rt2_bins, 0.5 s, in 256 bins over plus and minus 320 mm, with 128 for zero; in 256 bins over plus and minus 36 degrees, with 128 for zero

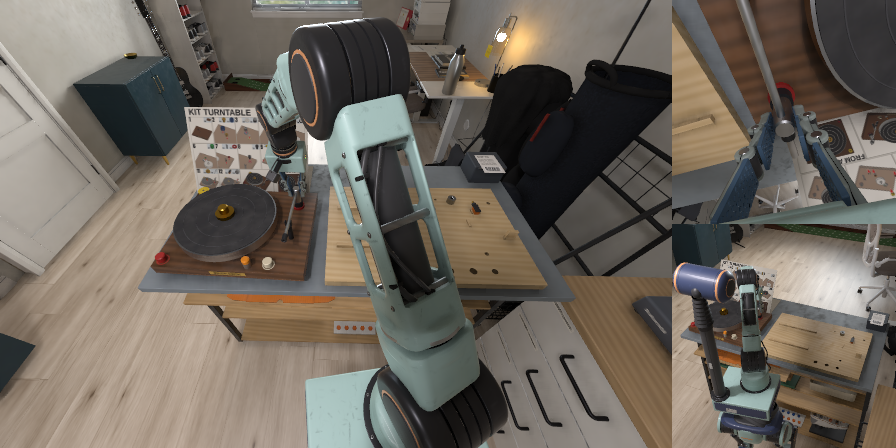R 622 165 121, 25 -5 -97, 20 98 0, 25. Base. Camera -2 124 640, 66 -9 -74, -14 -99 0

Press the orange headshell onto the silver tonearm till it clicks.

0 128 128 137 128 128 128 196 128 128 128
